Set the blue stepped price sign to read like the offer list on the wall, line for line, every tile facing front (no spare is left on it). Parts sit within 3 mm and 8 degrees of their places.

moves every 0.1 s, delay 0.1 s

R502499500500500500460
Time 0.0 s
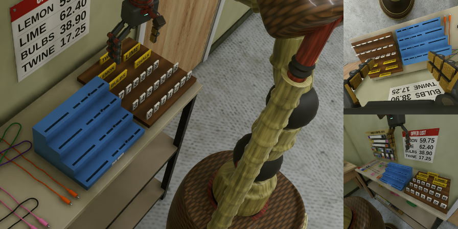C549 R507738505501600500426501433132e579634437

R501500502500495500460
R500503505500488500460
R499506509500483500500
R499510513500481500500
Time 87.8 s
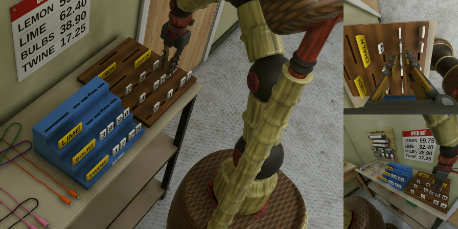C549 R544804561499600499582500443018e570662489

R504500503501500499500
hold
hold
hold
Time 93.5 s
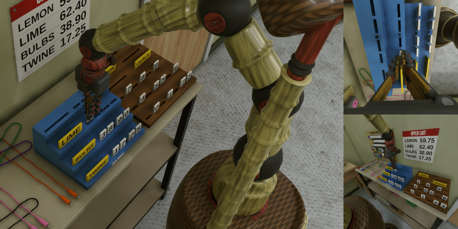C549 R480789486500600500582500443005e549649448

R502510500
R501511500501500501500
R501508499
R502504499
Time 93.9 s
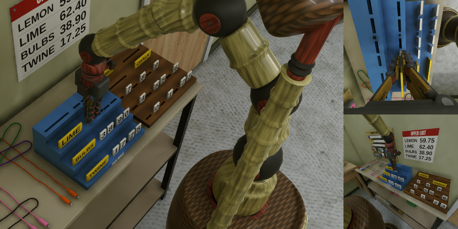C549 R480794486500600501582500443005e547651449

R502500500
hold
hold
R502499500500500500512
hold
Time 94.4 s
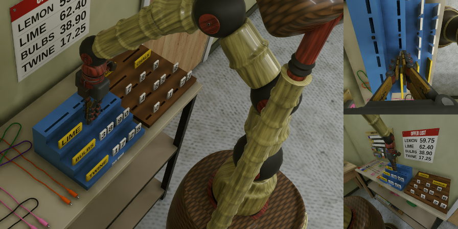C549 R480794486500600501582501443005e547651449

hold
hold
hold
hold
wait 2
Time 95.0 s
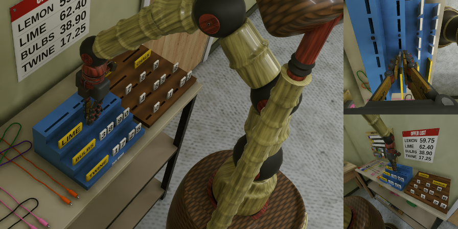C549 R480795486500600501582501443013e547651449

hold
hold
R501492500
R501482500
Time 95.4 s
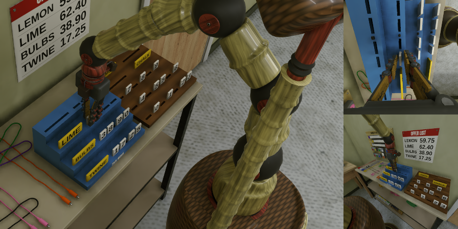C549 R480794486500600501582501443018e547651449

R506477506
R515479516
R526486527
R534493535
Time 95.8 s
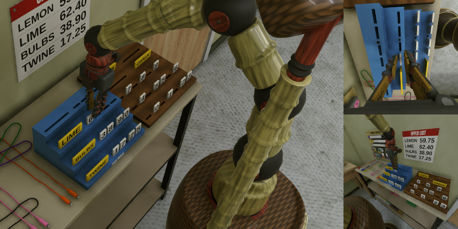C549 R484786491499600501582501443018e551648448

R541499538
R543502539500500499500
R545505538
R545508537
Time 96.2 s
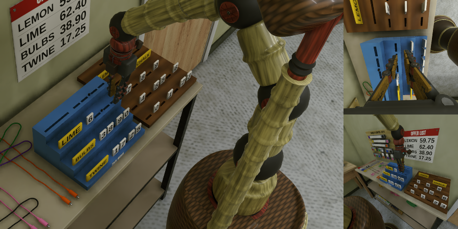C549 R500787506499600500582500443018e558647453

R546510537
R546511537
R546512537
R545513536
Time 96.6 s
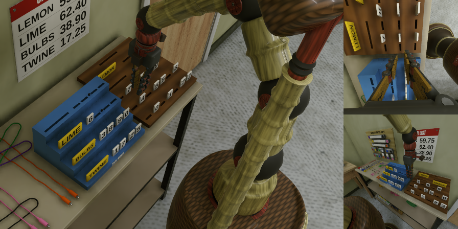C549 R518791522499600499582500443018e564648461

R546514536
R546514535
R545513536
R545514535
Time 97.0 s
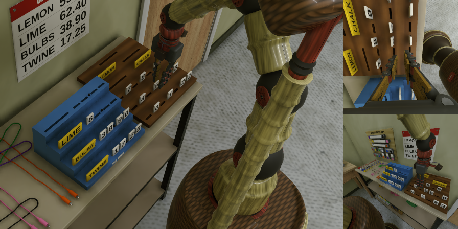C549 R537797537499600499582500443018e569651470

R544513534
R541512532
R534510527
R525507519
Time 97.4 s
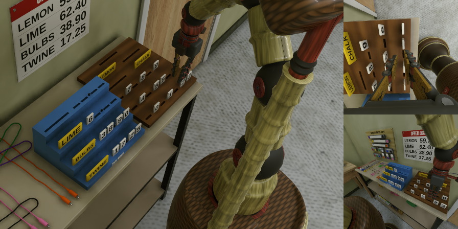C549 R554803551499600499582500443018e575656481

R514504510
R505501503
hold
hold
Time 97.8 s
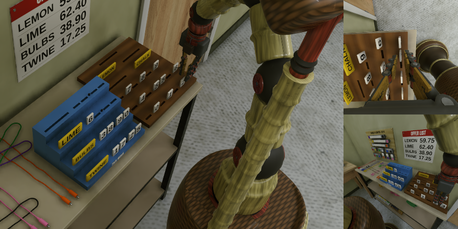C549 R559805555500600500582500443018e577659485

R500498499
hold
hold
R499498498
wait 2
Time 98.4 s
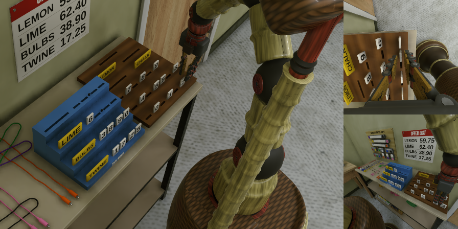C549 R559805555500600500582500443018e577659485

hold
R500511499
R500522499499500499482
R500521499
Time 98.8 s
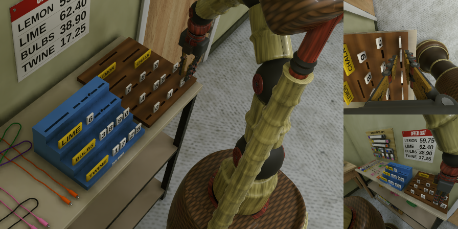C549 R559806555500600500582500443018e577659486

R499509499500500500500
R500501498
hold
hold
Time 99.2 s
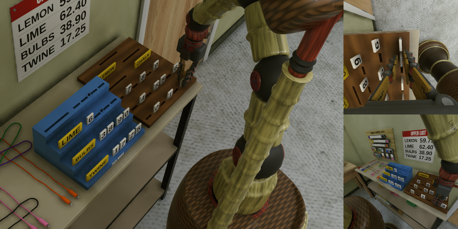C549 R559813555500600499582499443012e576663489

hold
hold
R500497499
R500489498
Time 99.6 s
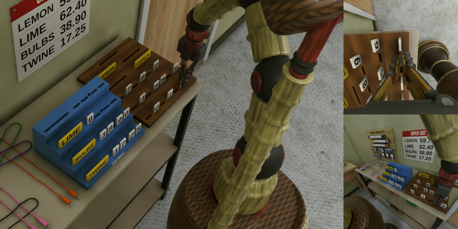C549 R559813555500600499582499443005e576663489

R498480497
R491474491
R482475483
R473477477
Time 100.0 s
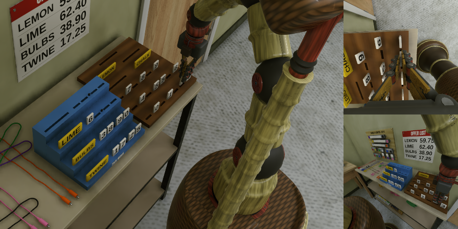C549 R558806554500600499582499443005e576659485

R466478472
R461479468
R459480465
R458482463
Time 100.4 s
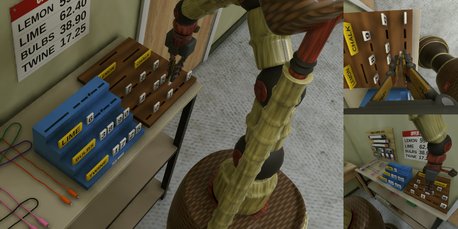C549 R544798543501600500582499443005e572653475

R457484462
R457486462
R456487463
R456489463
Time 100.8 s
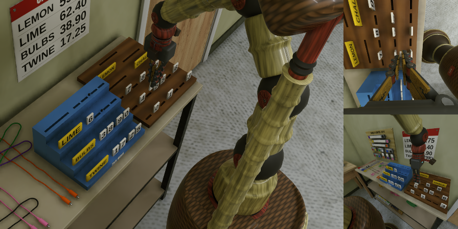C549 R526791528501600500582499443005e567649464

R456490462
R456491462
R457493463
R459495465
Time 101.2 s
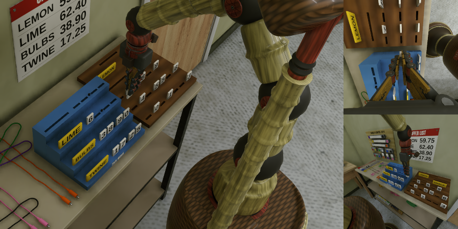C549 R508787513502600500582499443005e561647456

R462498467
R467500472
R473502477500500501500
R481504484
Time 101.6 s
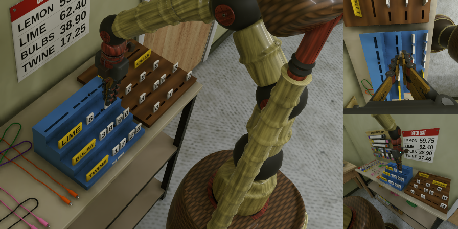C549 R491787499502600500582499443005e555648452

R489505490
R496503496
R500500499
hold
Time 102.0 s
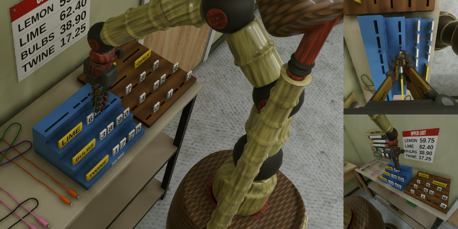C549 R485789494501600501582499443005e551649451

hold
hold
hold
R502499501
hold
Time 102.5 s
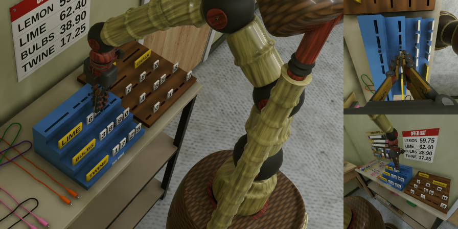C549 R485789494501600500582500443005e551649451

hold
hold
R502502500
R502505500499501500500
R502509500
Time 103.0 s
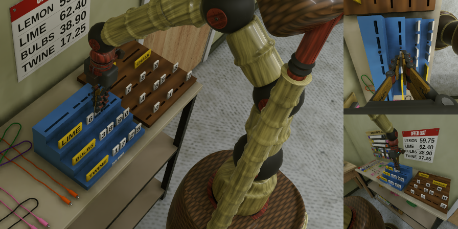C549 R485789494501600500582500443005e551649451

R501511500
R501509500
R501504500
R502500500
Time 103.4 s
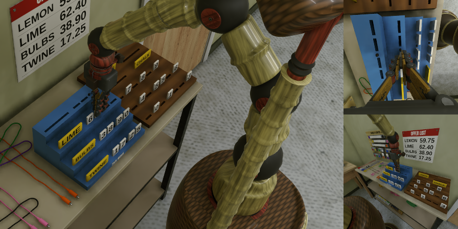C549 R485794494501600499581499442005e549651453

hold
hold
R501500500500500500512
hold
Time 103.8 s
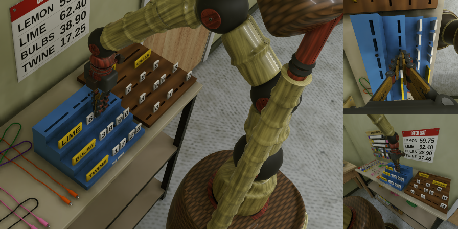C549 R485794494501600499581499442005e549651453

hold
hold
hold
R502498499
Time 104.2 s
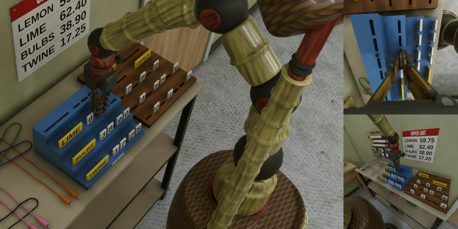C549 R485795494501600499581499442012e548652453

hold
hold
R502497500
R501488501
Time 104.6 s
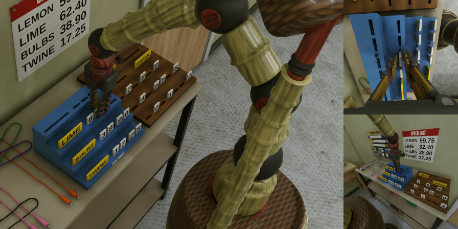C549 R486794494501600499581499442018e549651453

R502479502
R508480510
R517489520
R525499529
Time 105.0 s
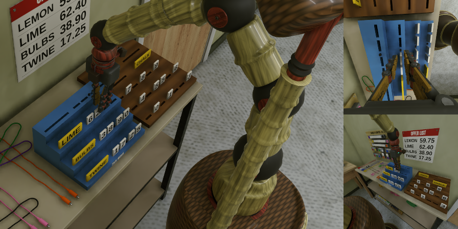C549 R487788497501600500581499442018e552649452

R532505535
R538511537
R540515537501499500500
R541519535
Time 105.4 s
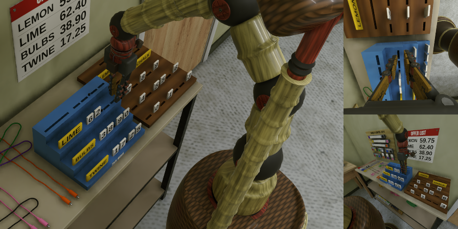C549 R501791512500600499581499442018e556650458

R541522534501500500500
R538522530
R533520526501500500500
R524515518
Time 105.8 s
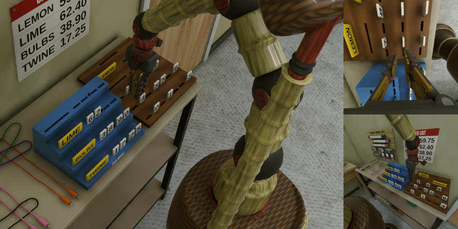C549 R516801525500600499582499442018e559653467

R516511512
R508505505
hold
hold
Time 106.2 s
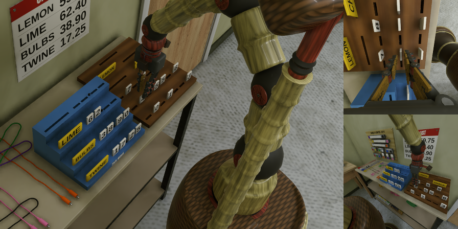C549 R522805530500600499582500442018e560656472

hold
hold
hold
R501511500
R501522500501500500482
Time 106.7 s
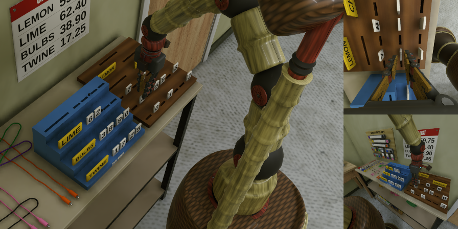C549 R522805529500600499582500442018e560656472

R501521499
R500509500
R501502499500500500500
R502499499
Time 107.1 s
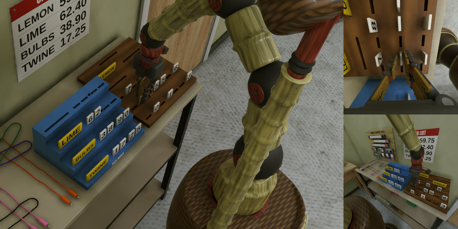C549 R522813530500600500582500442018e558660476

hold
hold
hold
R501497499
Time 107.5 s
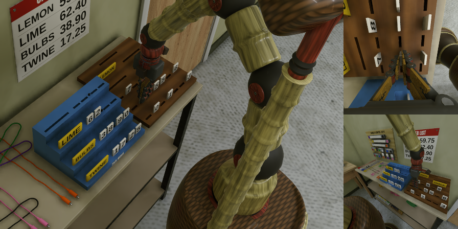C549 R522813530500600500582500443005e558660476

R501489499
R500479497
R494470488
R487467477
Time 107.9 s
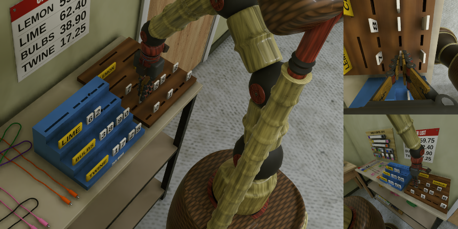C549 R522809529500600500582500443005e559658474

R479465467
R474467462
R468470462
R464475465
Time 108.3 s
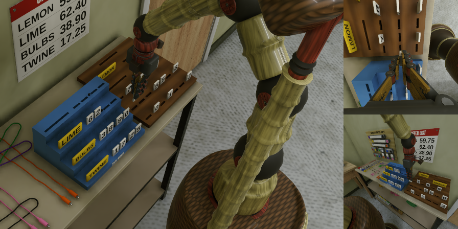C549 R514795517500600501582500442005e561650461

R462483471
R463491477
R469498486
R477501493
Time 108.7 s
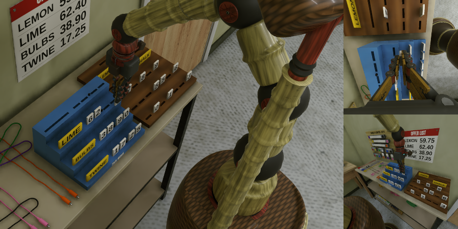C549 R498788505501600501582500442005e557648454

R488501498
hold
hold
hold
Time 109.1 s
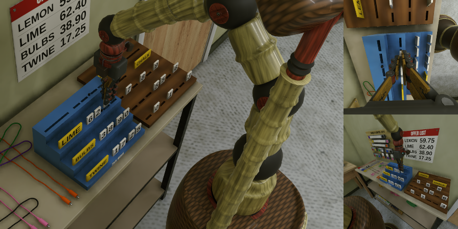C549 R492789503501600500582499442005e554649454

R501502500
R501506501
R501510501
R502511500
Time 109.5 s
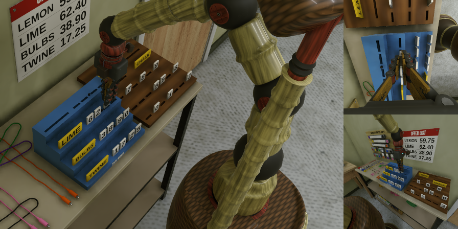C549 R492790503501600500582500442005e553650455

R502509499
R502505500
hold
hold
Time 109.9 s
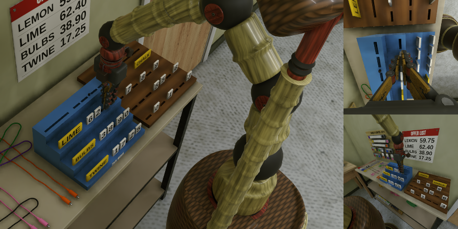C549 R492794503501600500582500442005e551651456

R502499500500500500512
hold
hold
hold
R501498500
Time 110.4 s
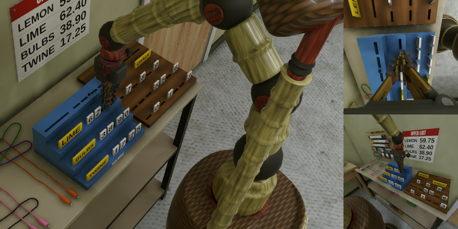C549 R492794503501600500582500442007e551651457

hold
R501496499
R502488499
R503478501
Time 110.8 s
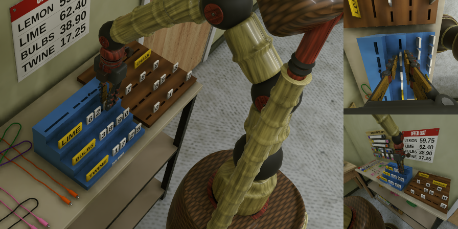C549 R492794503501600500582500442018e551651456

R508476506
R516482511
R527493516
R536502518
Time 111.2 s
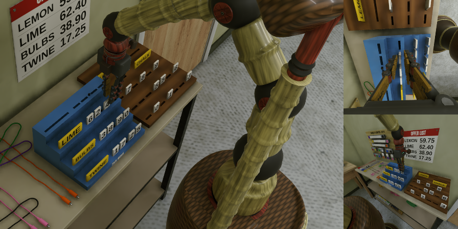C549 R495786505500600500582500442018e556648454

R544512518
R547518518
R550523517
R549525517
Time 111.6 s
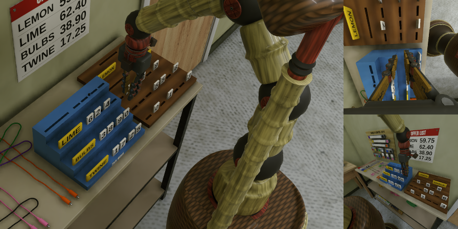C549 R511791513500600500582500442018e562648458

R545525515
R540523513
R531518509
R521512505
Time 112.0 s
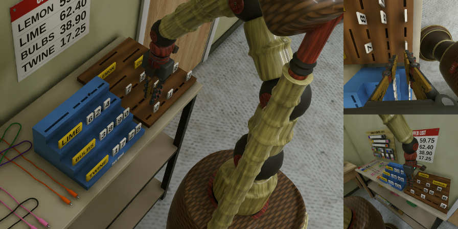C549 R530801519500600499582500442018e566650464

R510505502
hold
hold
hold
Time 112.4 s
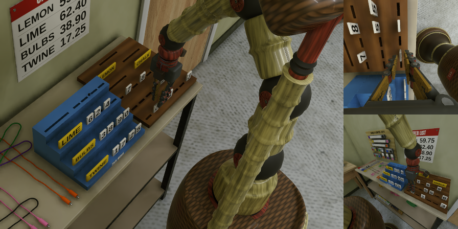C549 R535805521500600500582500442018e568652466

hold
R501499500
R501506500
R501518500
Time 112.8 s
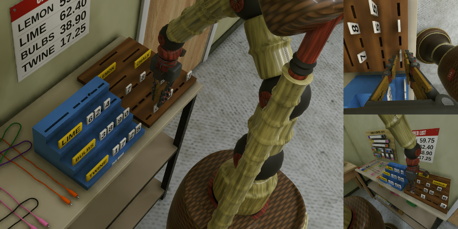C549 R535805521500600500582500443018e567652466

R501522499500500500482
R501515499
R501505499
R501500499
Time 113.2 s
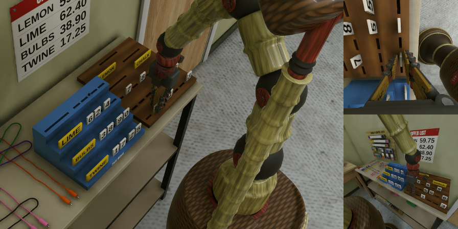C549 R535813521501600500582499443016e565655471

hold
hold
hold
hold
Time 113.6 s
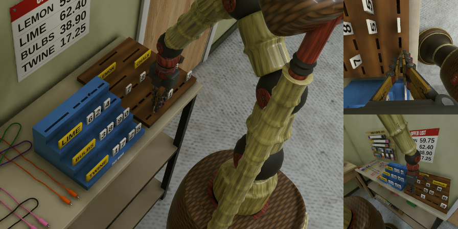C549 R535813521500600500582500443005e565656471

R501493499
R501484499
R495475497
R484470493
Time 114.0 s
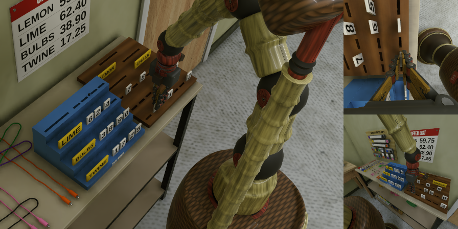C549 R535809521500600500582500443005e566654469

R471469489
R462469487
R457471486
R454474486
